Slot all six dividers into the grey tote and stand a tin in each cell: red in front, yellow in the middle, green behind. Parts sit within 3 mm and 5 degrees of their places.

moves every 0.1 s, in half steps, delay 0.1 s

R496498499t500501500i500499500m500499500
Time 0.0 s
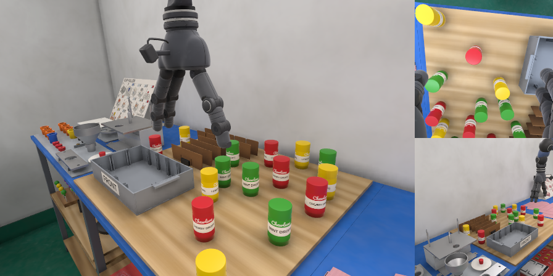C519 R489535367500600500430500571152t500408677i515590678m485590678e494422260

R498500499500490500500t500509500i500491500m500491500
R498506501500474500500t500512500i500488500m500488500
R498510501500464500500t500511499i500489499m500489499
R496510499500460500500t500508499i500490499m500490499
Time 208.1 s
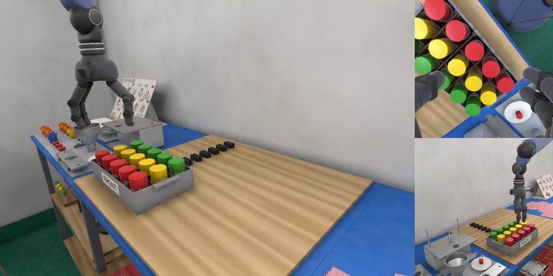C519 R426540419499600501400499504109t500433676i515565678m485565678e495422344

R549442442e505458399
R540452451e489446411
R530464463e485454433
R517476478
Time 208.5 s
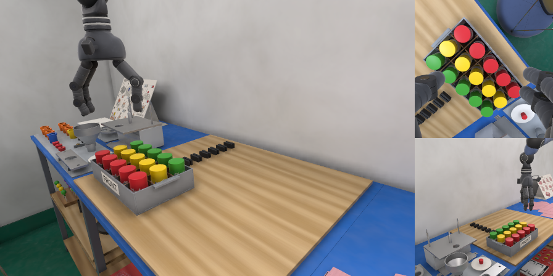C519 R437528407500600501400500504110t500433676i515565678m485565678e496412321

R509488490
hold
hold
R496498501
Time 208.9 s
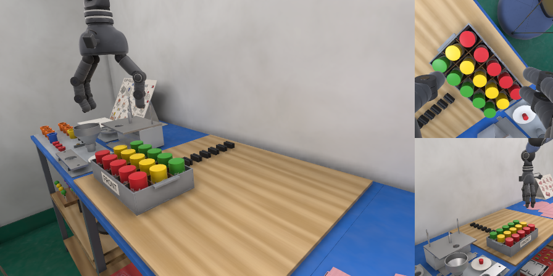C519 R439526405500600501400500504110t500433676i515565678m485565678e495409316

hold
hold
hold
hold
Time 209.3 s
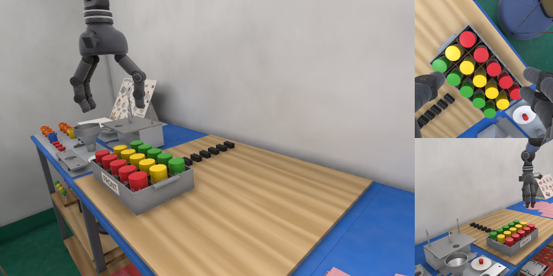C519 R439526405500600500400500504110t500433676i515565678m485565678e495409316

hold
hold
hold
hold
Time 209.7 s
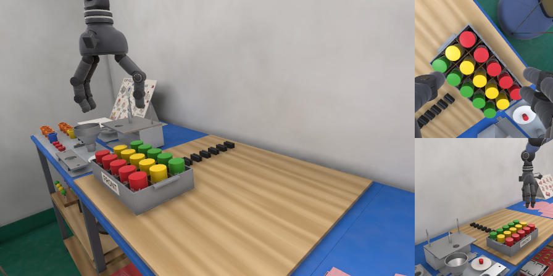C519 R439526405500600500400500504110t500433676i515565678m485565678e495409316

hold
hold
hold
hold
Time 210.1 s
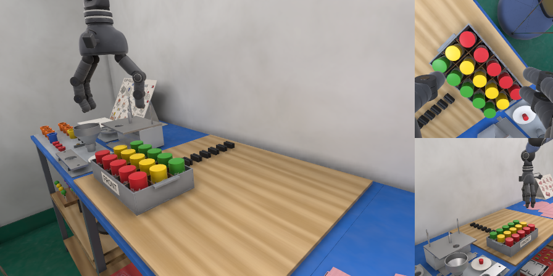C519 R439526405500600500400500504110t500433676i515565678m485565678e495409316

done
